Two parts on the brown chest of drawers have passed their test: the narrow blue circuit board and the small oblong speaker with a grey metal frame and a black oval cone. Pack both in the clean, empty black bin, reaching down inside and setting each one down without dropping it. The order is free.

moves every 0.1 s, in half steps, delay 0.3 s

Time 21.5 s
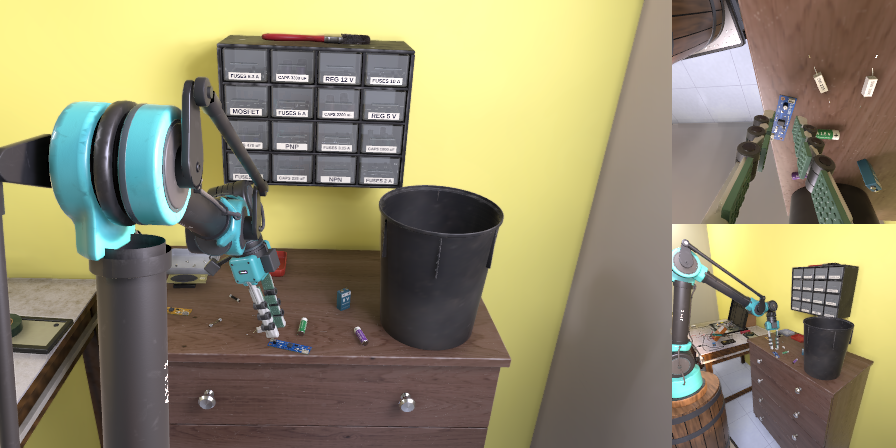C525 R472662468529595491528500596023

R504514497
R501506498
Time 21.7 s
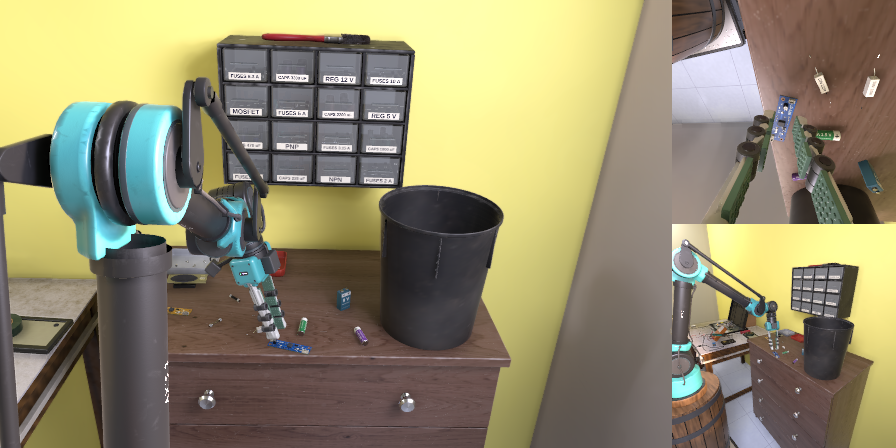C525 R472664468529595491528500596023

hold
hold
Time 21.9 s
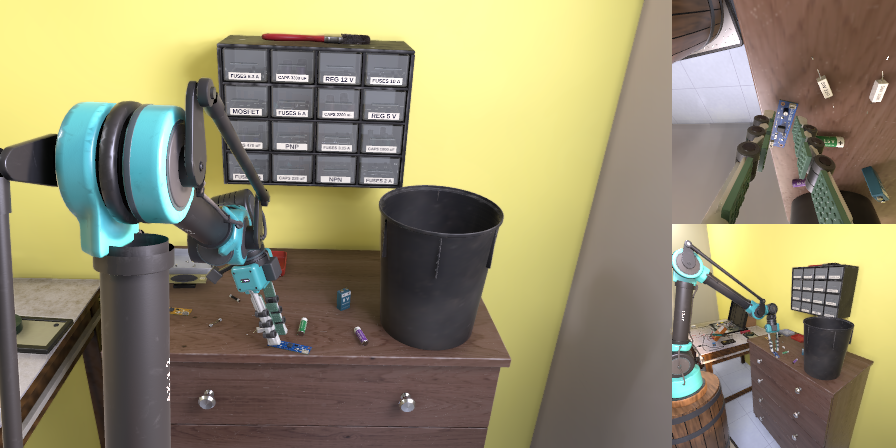C525 R473667467529595491528500596023

R498496499499500497476
hold
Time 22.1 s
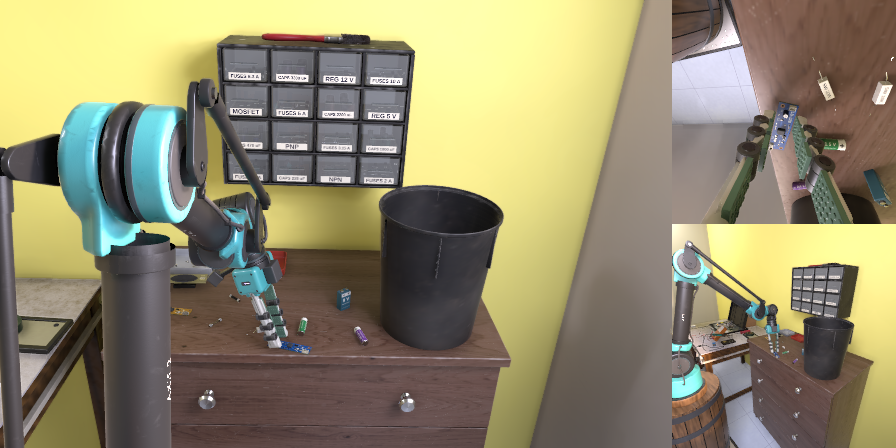C525 R473668467529595491528500596023

R498498499500500500500
hold
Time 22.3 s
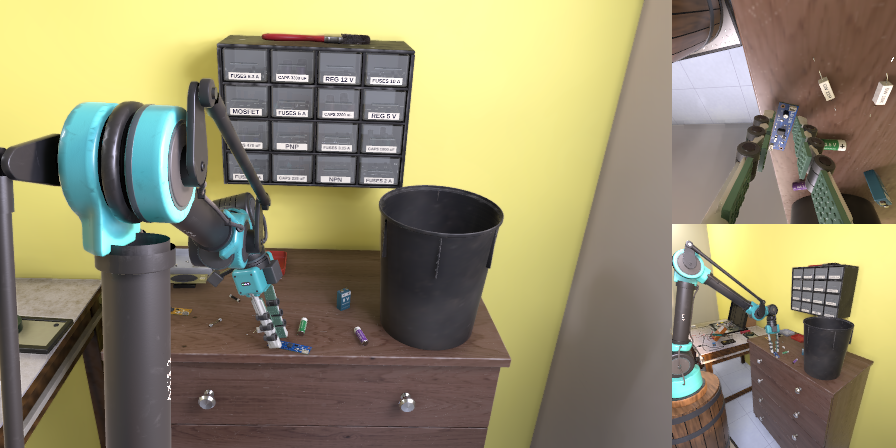C525 R473668467529595491528500596023

R501498498
hold
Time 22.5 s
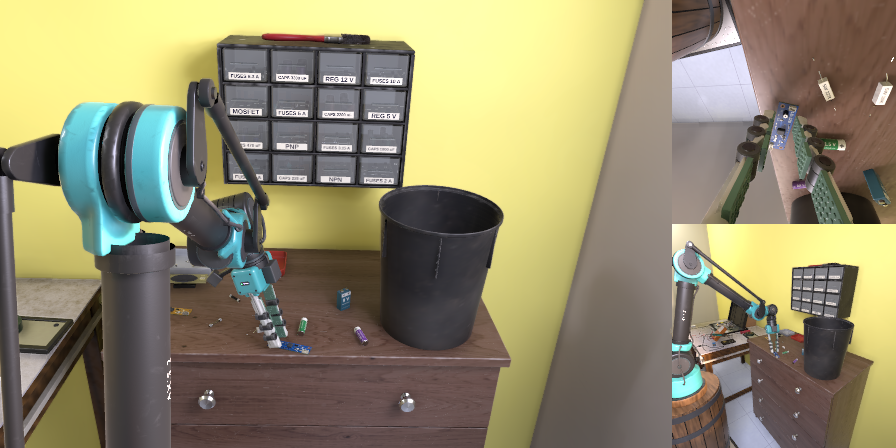C525 R473668467530595491528500596023

hold
hold
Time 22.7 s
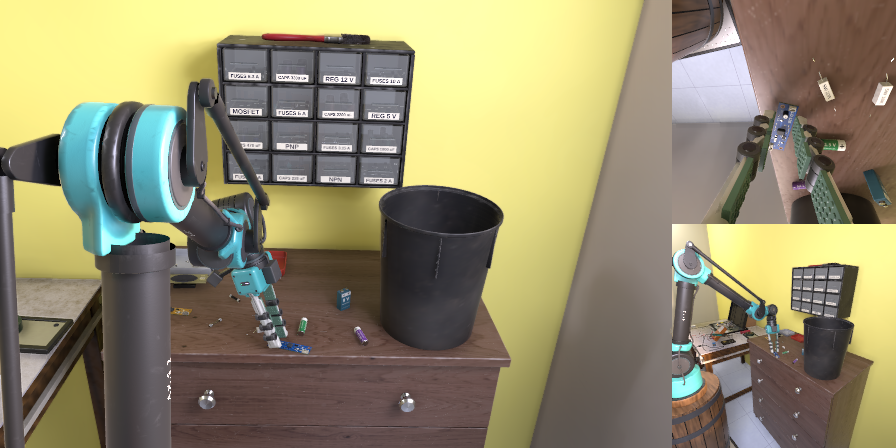C525 R473668468530595491528500596015

hold
hold
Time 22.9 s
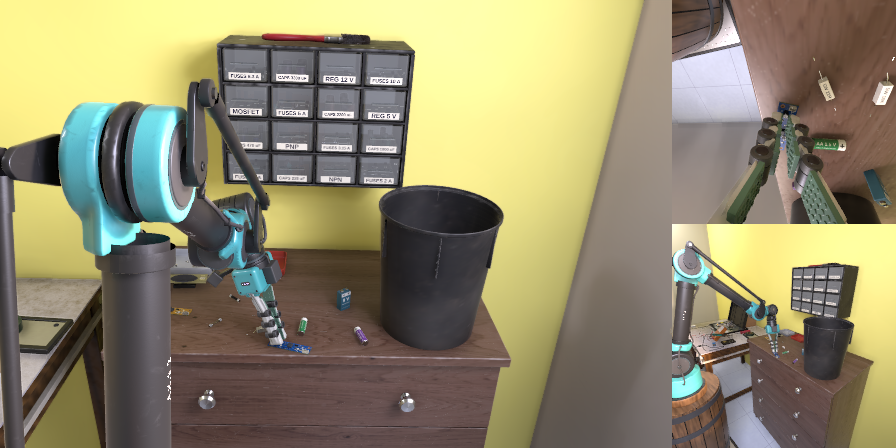C525 R473668467530595491528500596006

R507482499502506501500
R518462500504514500500
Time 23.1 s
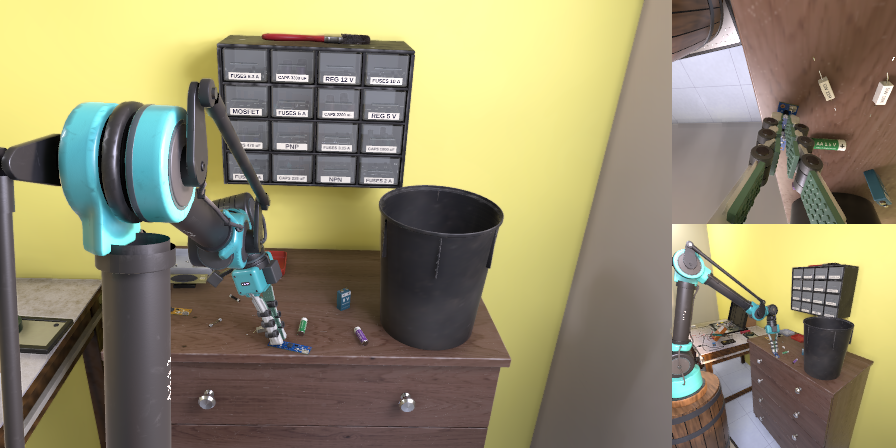C525 R473668467530595491528500596005

R529444501508522502500
R537430503510528503500
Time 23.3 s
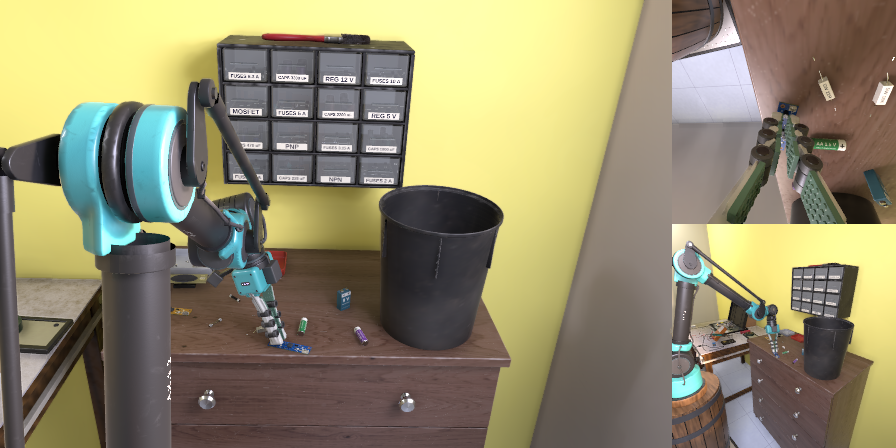C525 R473667468530595491529500596005

R543418504510532503500
R545414505511534501500
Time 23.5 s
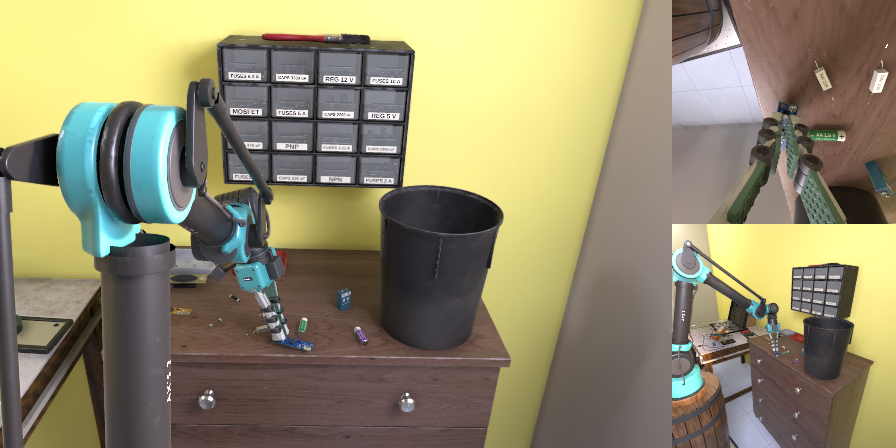C525 R476663468529595491535498594005

R546412506511534501500
R546412506511534501500
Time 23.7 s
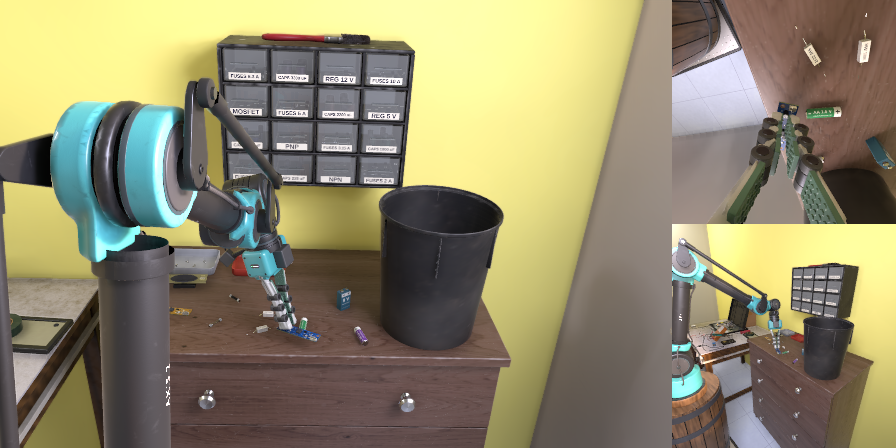C525 R480655469526596491546496589005

R546412506510534503500
R547412504508536502500
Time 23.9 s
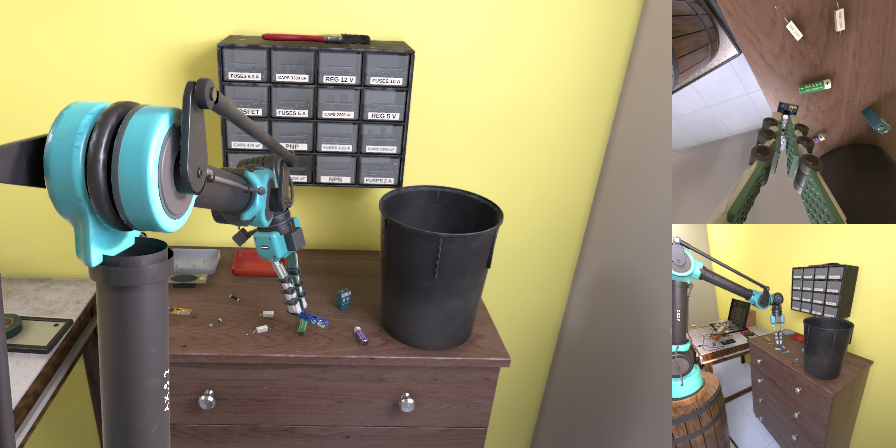C525 R485645469524597492557493582005

R547412504508536502500
R545412505508534502500
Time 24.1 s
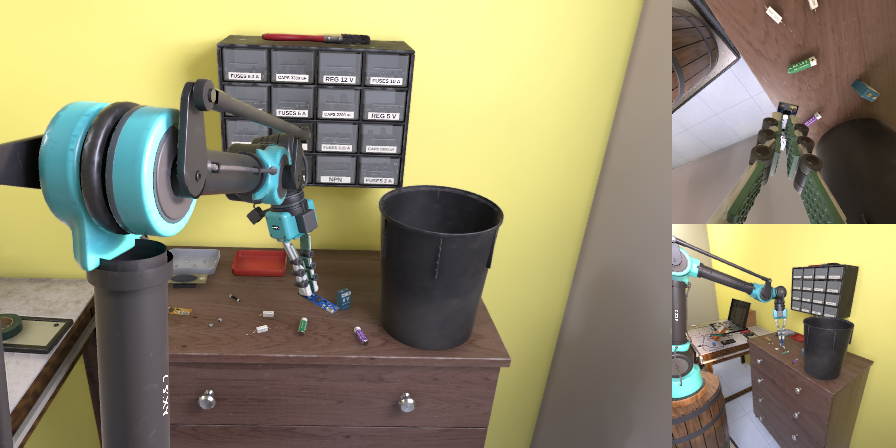C525 R490636470522597493567491574005

R545412505508536502500
R546414506508536502500
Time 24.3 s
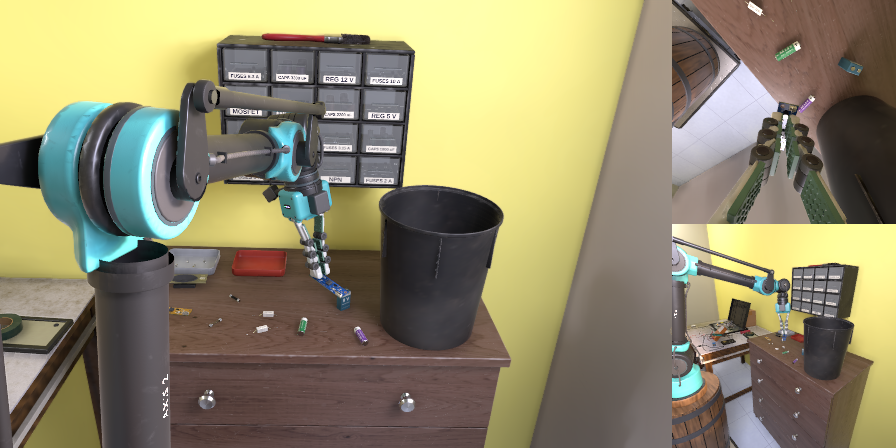C525 R496626471519598492577490563005

R550416508508536502500
R554420510507536504500
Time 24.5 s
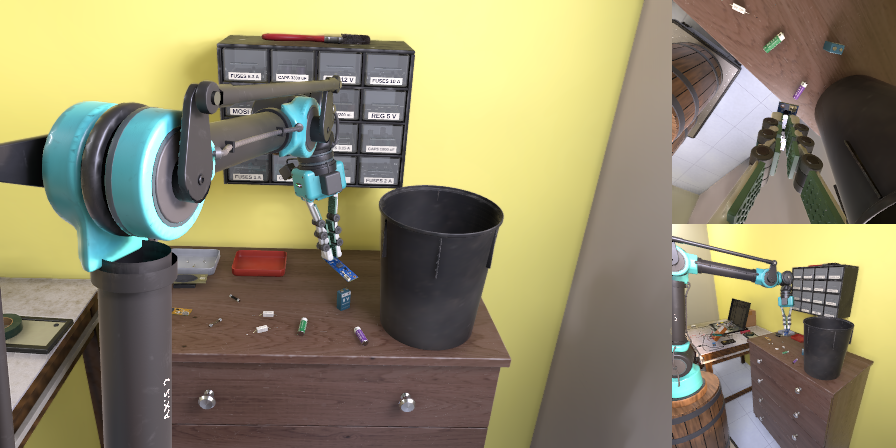C525 R501617472517598493584489553005

R560428515505536503500
R567436519505534503500
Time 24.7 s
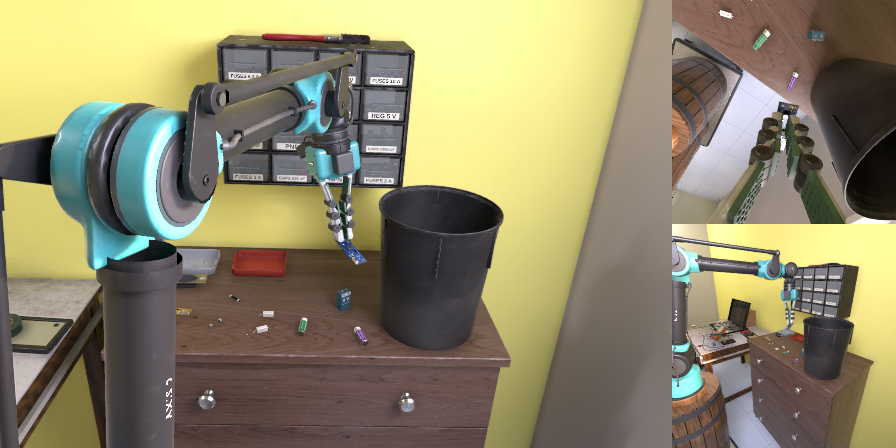C525 R506608472515599494591489540005

R574448523505536503500
R579460525507536504500
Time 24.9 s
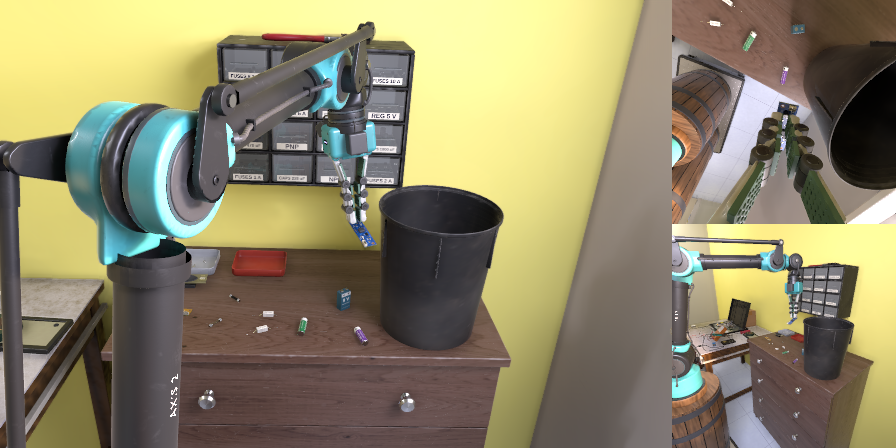C525 R512599474512599494596490527005

R584474530505536503500
R587486532505536503500
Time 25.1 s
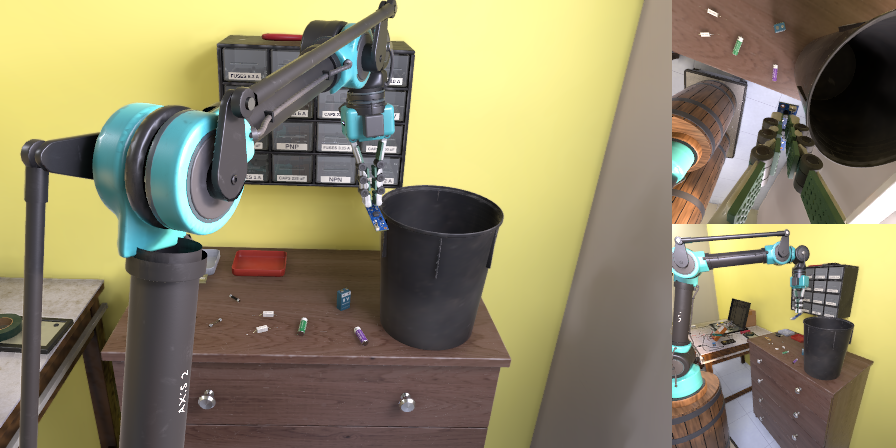C525 R520593476510599494599491514005

R589500533505536503500
R589508533505534503500
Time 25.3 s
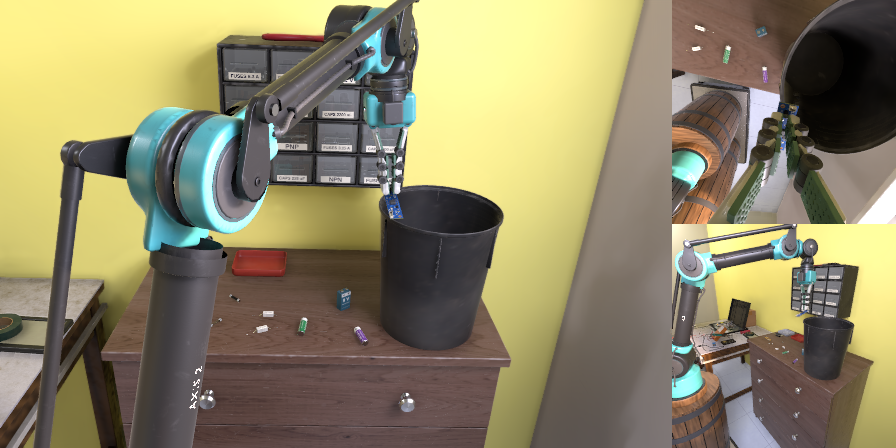C525 R529589479507600495600493500005

R576510528505530503500
R559510522504524502500
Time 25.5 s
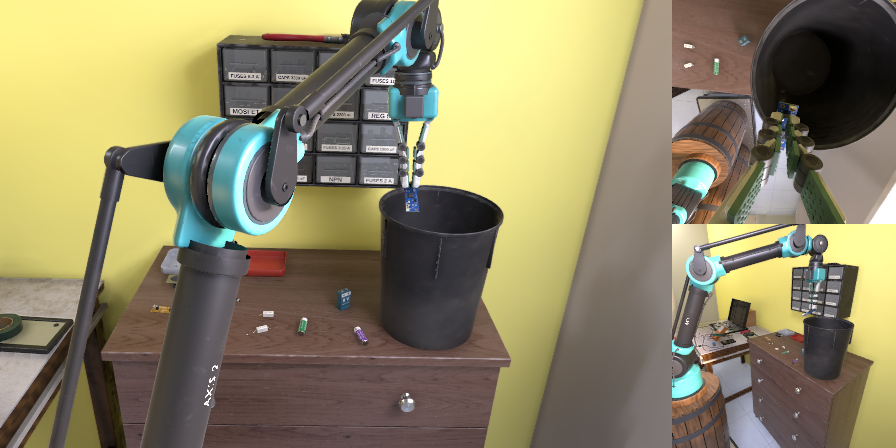C525 R539588483505600496599494486005

R533506510502514501500
hold
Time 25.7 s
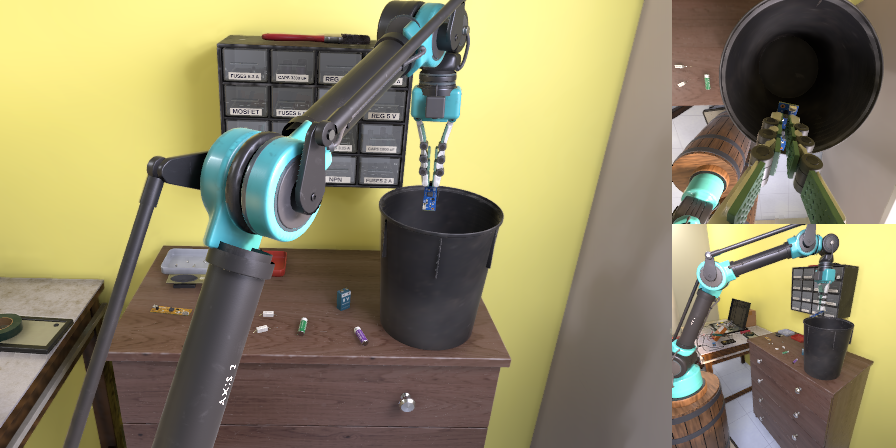C525 R548590486503600497596496474005

hold
hold
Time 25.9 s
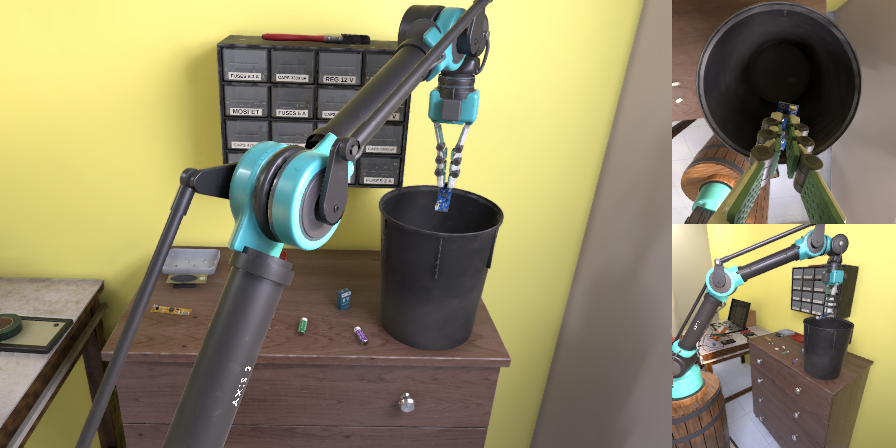C525 R554591489502600498594497466005

R500526500
R504560500497500501500
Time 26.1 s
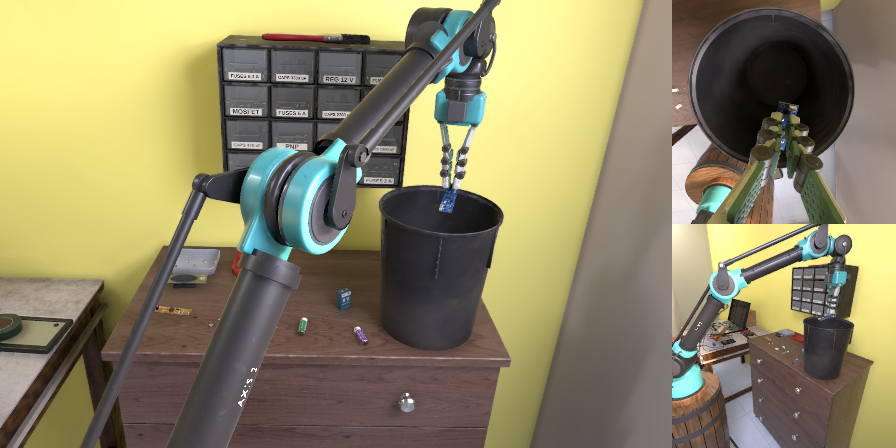C525 R555591489502600498594497465005

R506584501496500503500
R506596501495500504500
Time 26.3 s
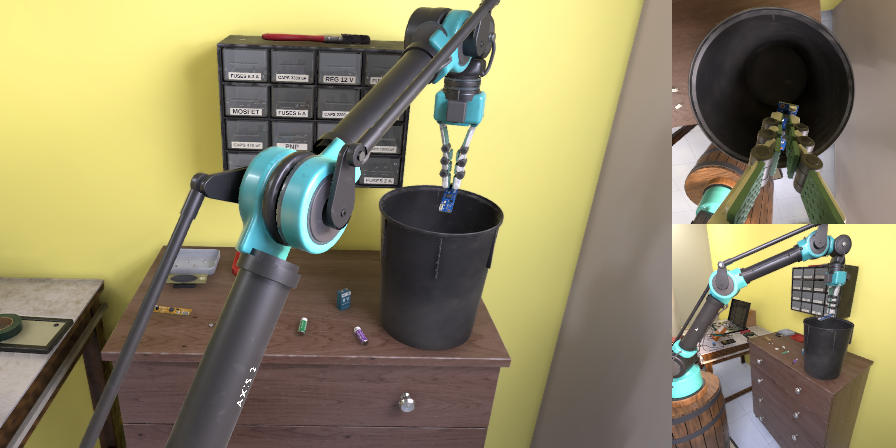C525 R555592489502600498594497465005

R506602501494500503500
R508604502494500503500
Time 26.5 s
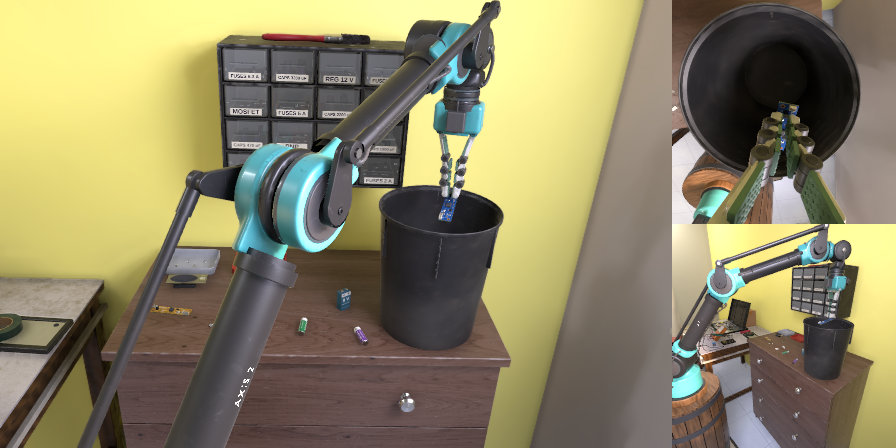C525 R556601489502600497594497465005

R508604502494500503500
R506602501494500503500
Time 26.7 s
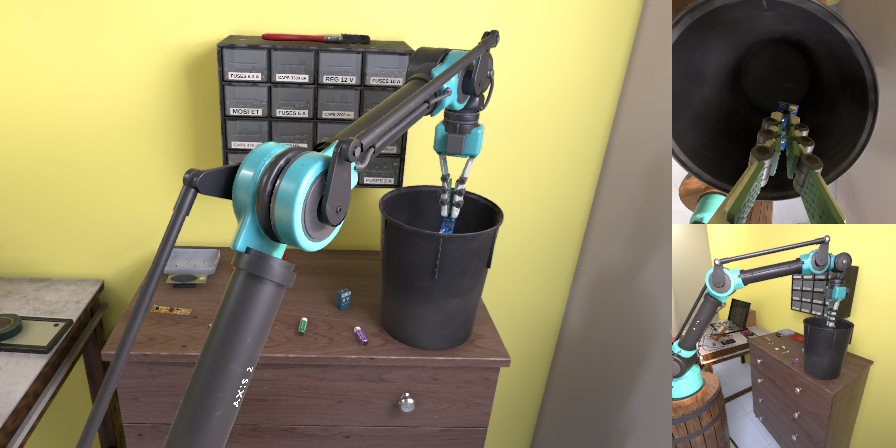C525 R557612489500600495594498465005

R506602501495500502500
R508600502495500502500
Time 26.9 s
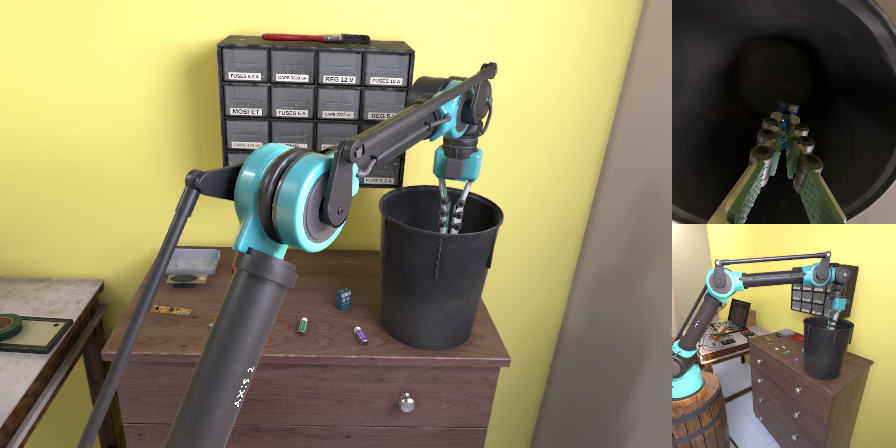C525 R558624490499600493594499466005

R506592501495500502500
R505582503496500503500
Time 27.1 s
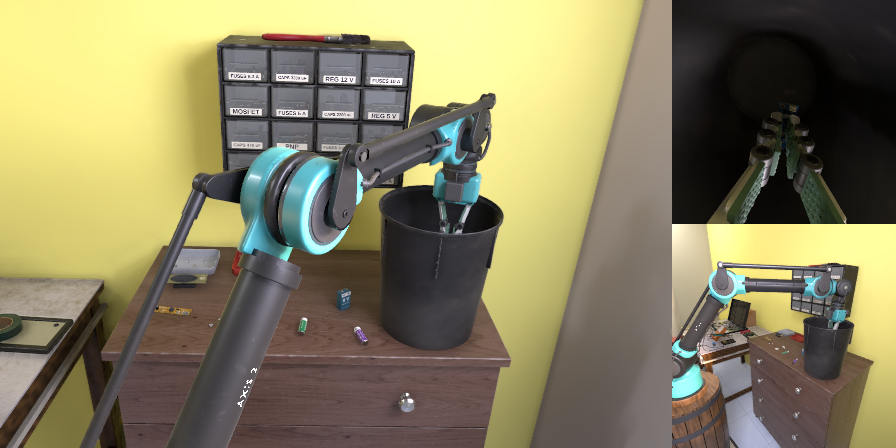C525 R558636490498600490594499466005

R504566502496500503500
R504550500
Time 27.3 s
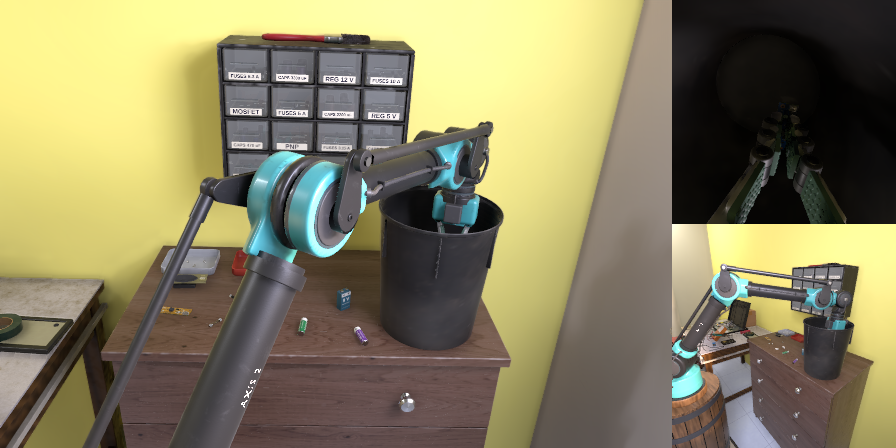C525 R559648490497599488594499466005

R503534499
R501520498499500502510
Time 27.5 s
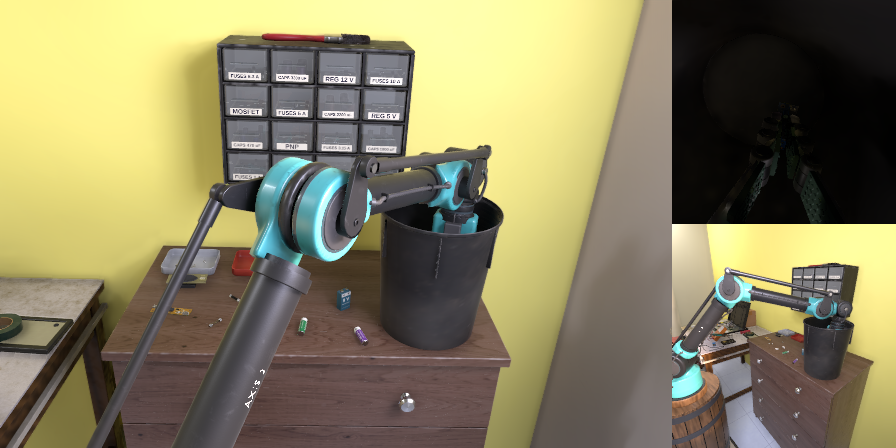C525 R560657491496599487594499466005

R498508499
hold
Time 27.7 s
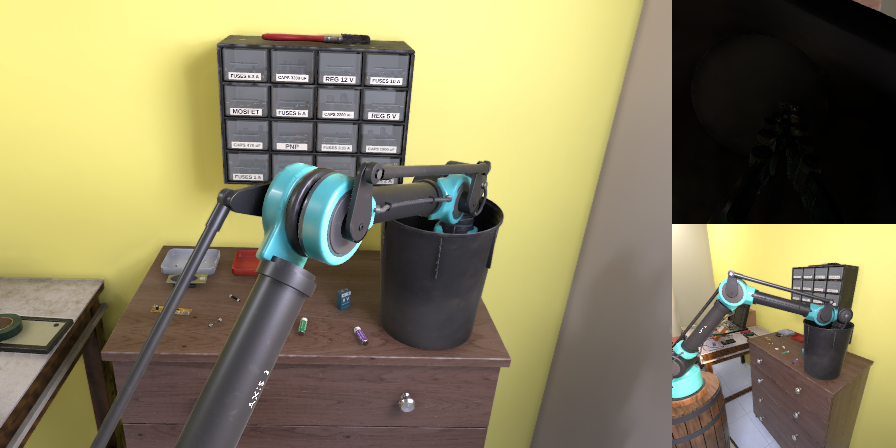C525 R561662491496599486594499466005

hold
hold
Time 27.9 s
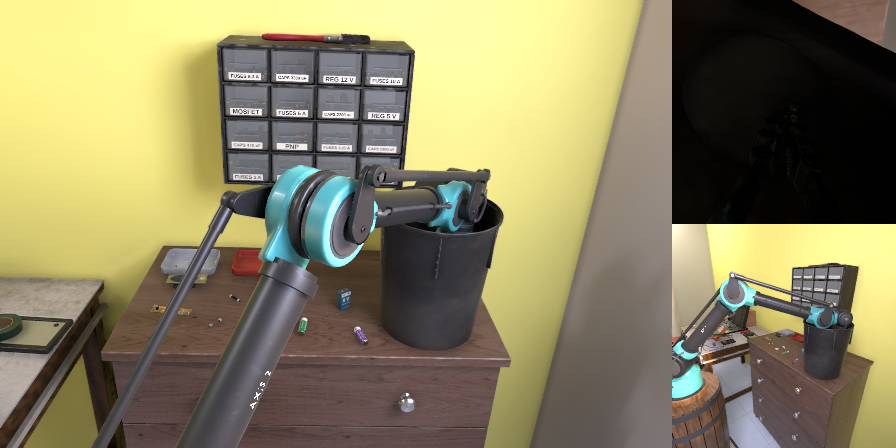C525 R561664491495599486594500465005

hold
hold
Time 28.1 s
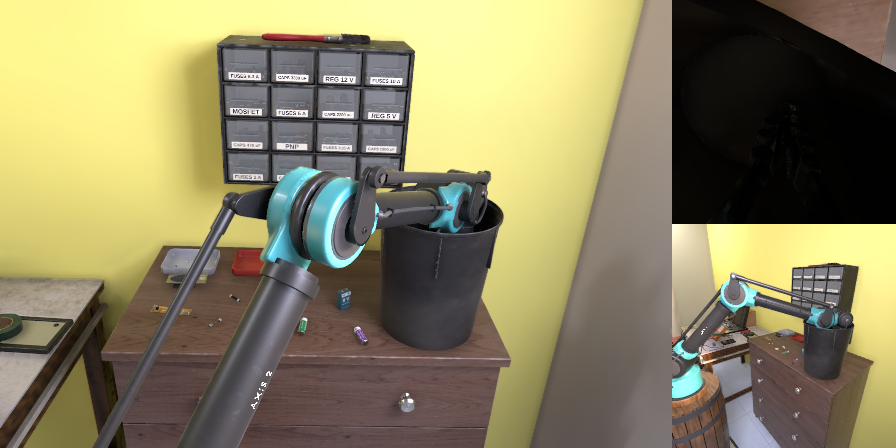C525 R561664491495599486594500466008

hold
R490464497503506499500
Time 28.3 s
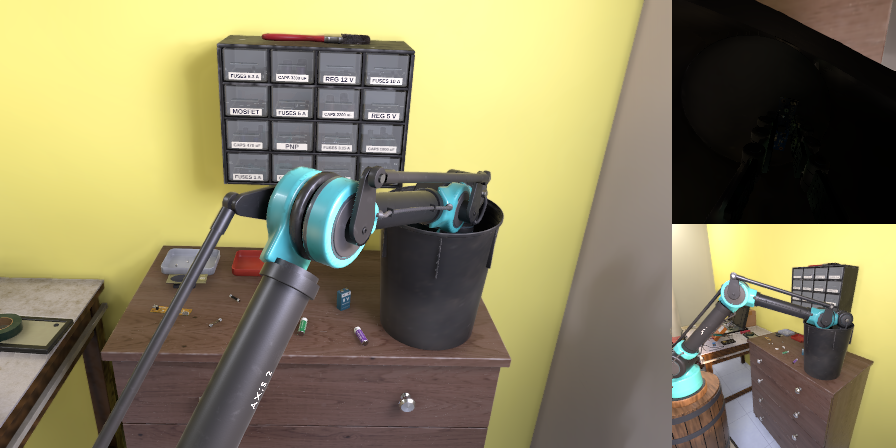C525 R561664491495599486594500466016

R481432497504510500500
R472410497504514500500
R468400497506516501500
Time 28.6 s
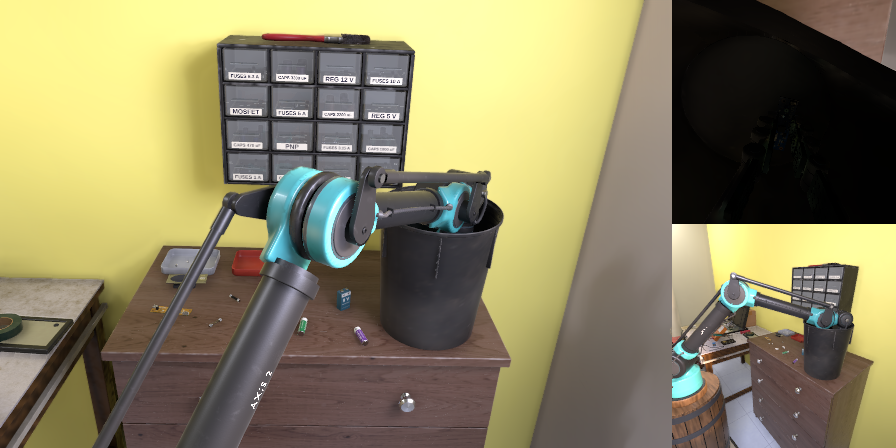C525 R561664491495599486594500465016

R466392496506518501500
R466392496505518503500
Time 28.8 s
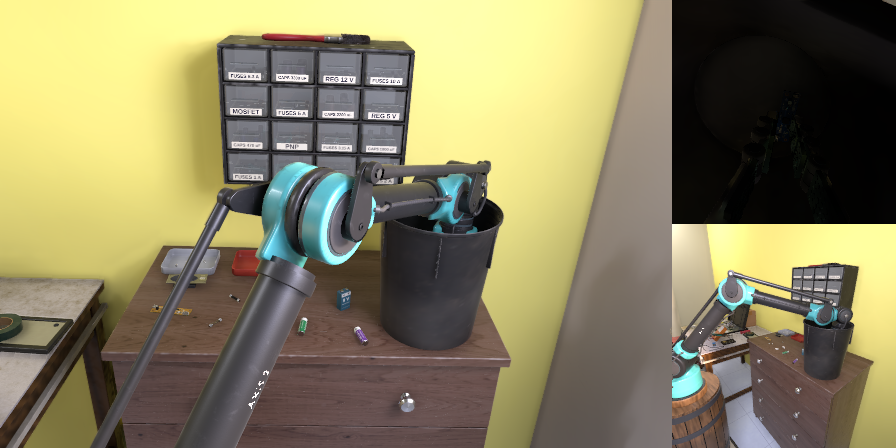C525 R558655491494599488592501461016

R466392496507518504500
R469392495507518504533
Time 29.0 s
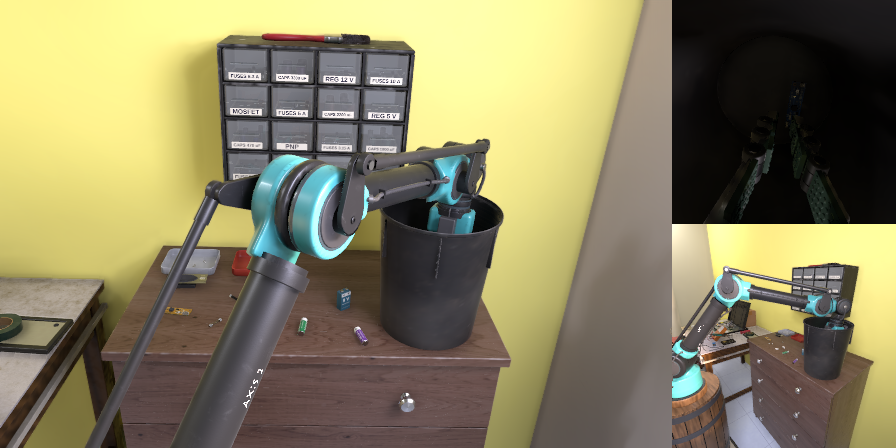C525 R555644491493599490589502455016

R466394496505518503500
R461396498505518503500
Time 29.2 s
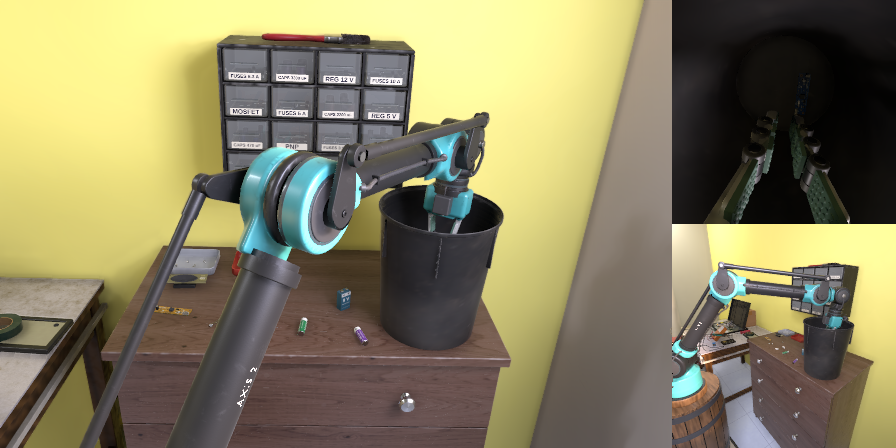C525 R551632491491599493586504449016

R452398497507520504500
R443406502507520504500
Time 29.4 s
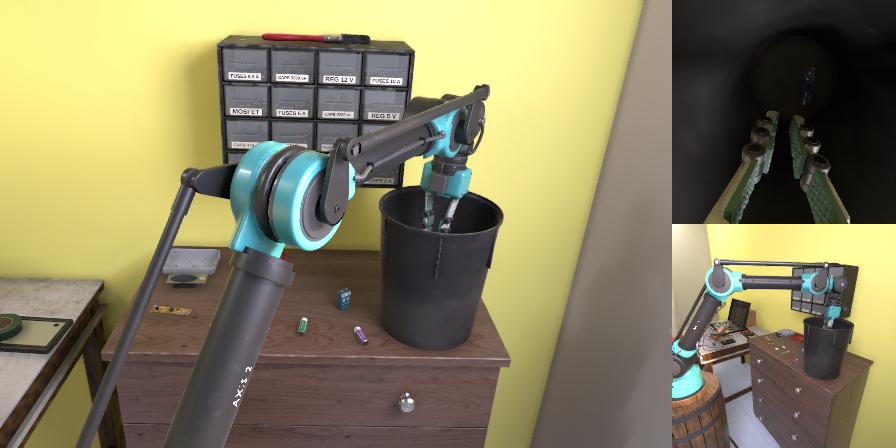C525 R548621491490599496582506443016

R425420506505520503500
R411438510505520503500
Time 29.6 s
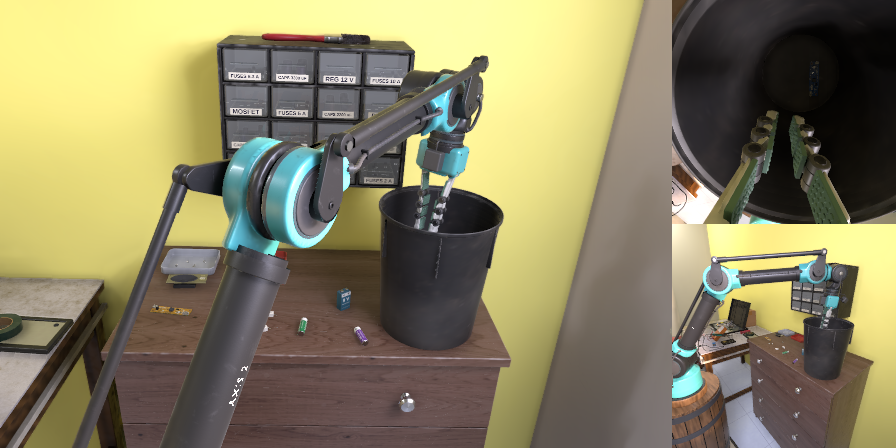C525 R544610491489599498578508438024

R399464513505520503500
R395488515505520503500
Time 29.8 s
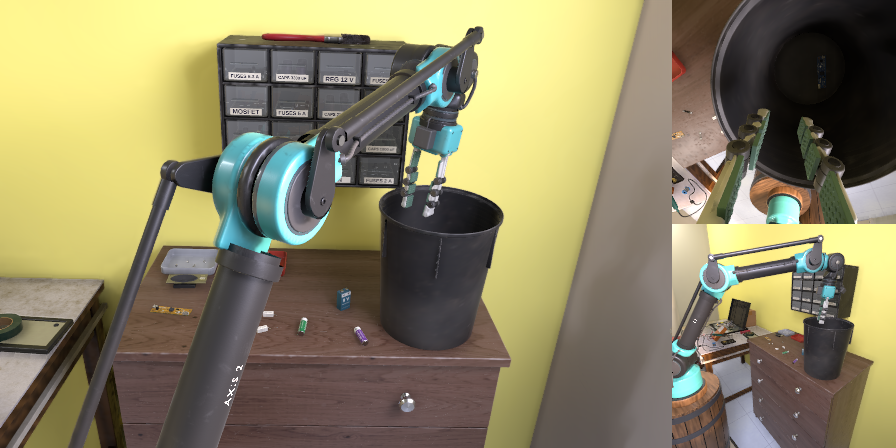C525 R537600491487599502573510432049

R394510517505518503500
R398526519504518505500
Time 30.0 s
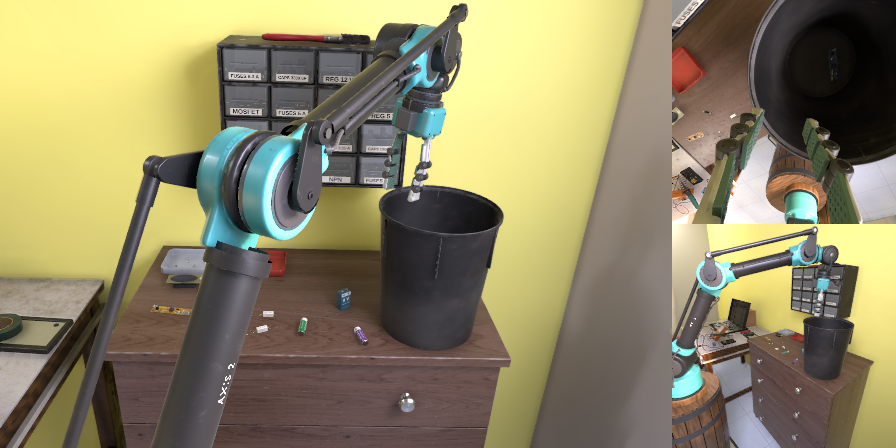C525 R527595493487599504567512427049

R400538518504518505500
R403546517503516504500
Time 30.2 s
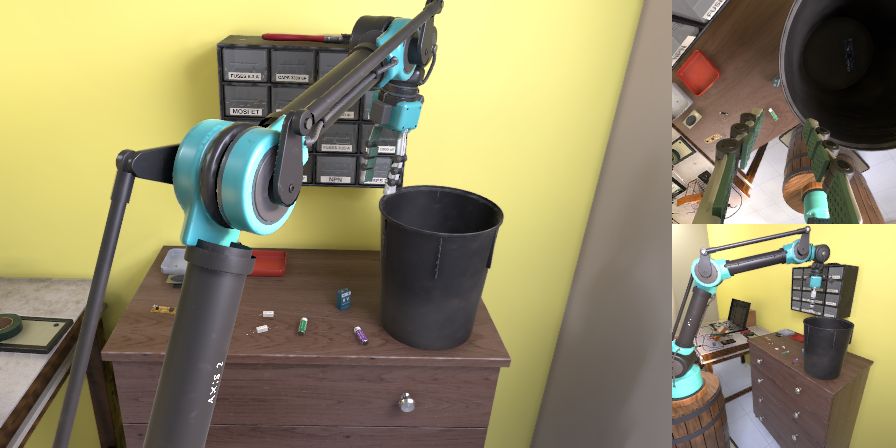C525 R515595495487599507562514423049

R406550516503516504500
R409554518504516505500
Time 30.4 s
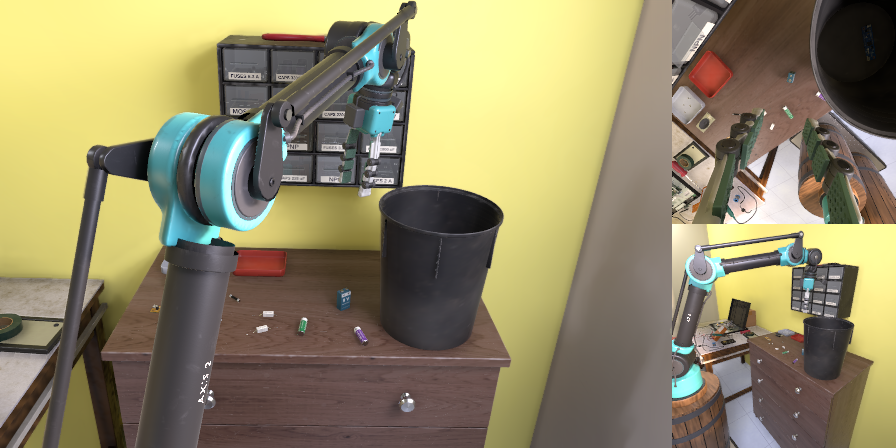C525 R504599497486599509556516419049

R409554518504516505500
R409554518502516505500
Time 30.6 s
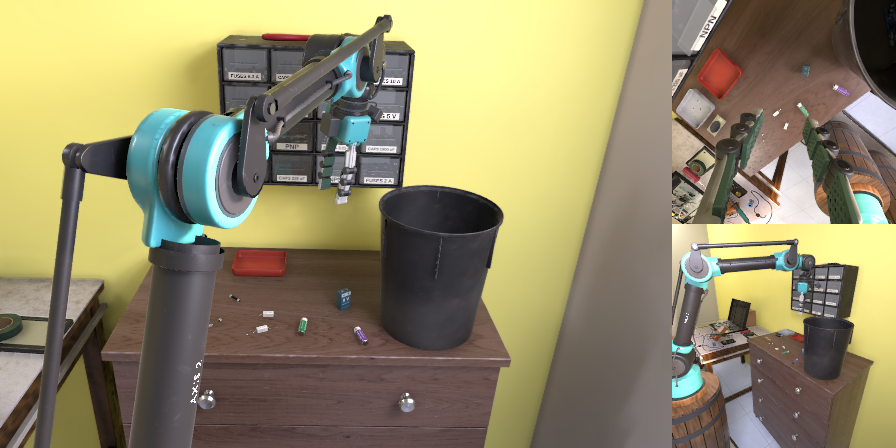C525 R494604499486598511551517416049

R408556517502516505500
R409556518502516505500
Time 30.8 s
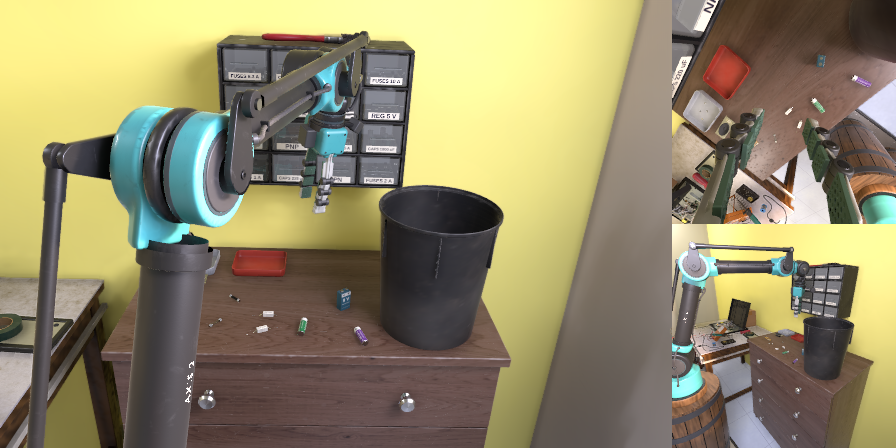C525 R484611501485598514545519413049

R409556518502516505500
R411556519500516504500
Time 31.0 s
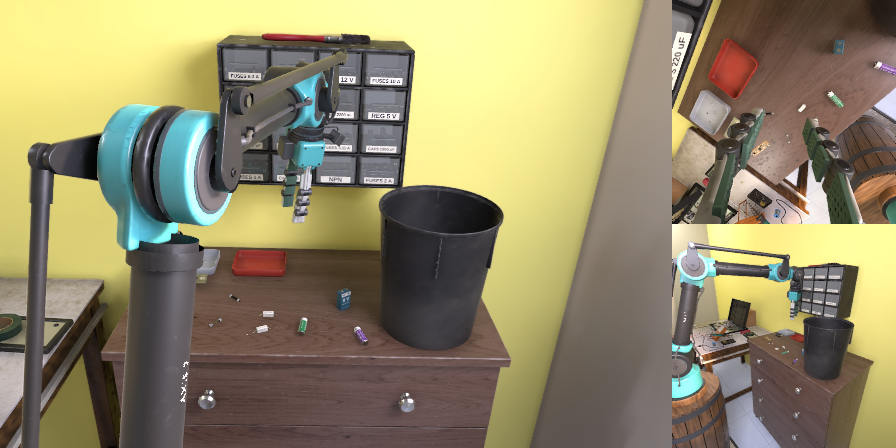C525 R474617503485598515539520410049

R411556519500516504500
R413558520499516506500
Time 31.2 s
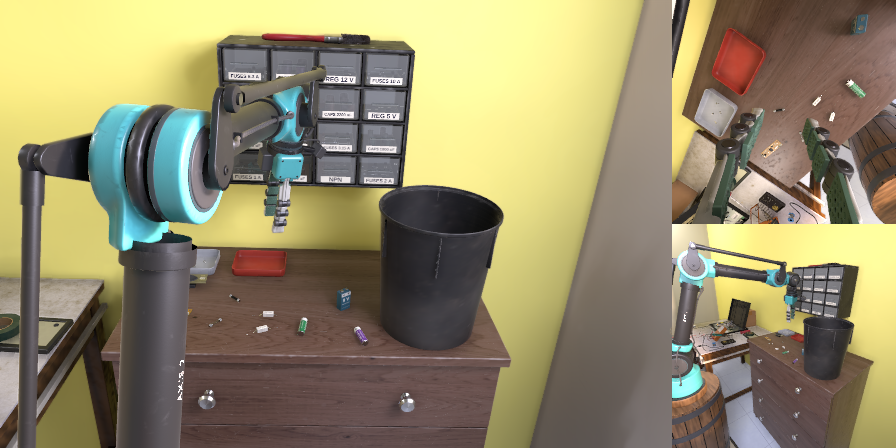C525 R464624506484597517533521408049

R415560521497516505500
R416562522495514504500
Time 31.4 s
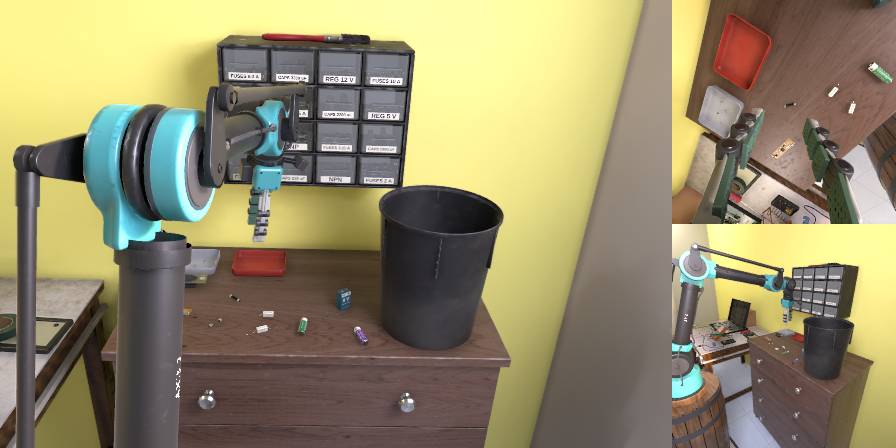C525 R455631508484597517527521406049

R423568523493514505500
R432572526488514505500
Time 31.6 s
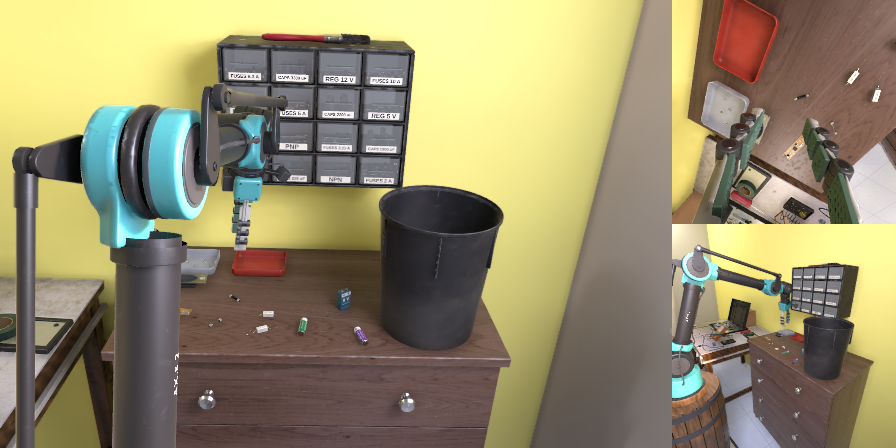C525 R445638510483597518521521404049

R452566531486510506500
R471554530485508503500
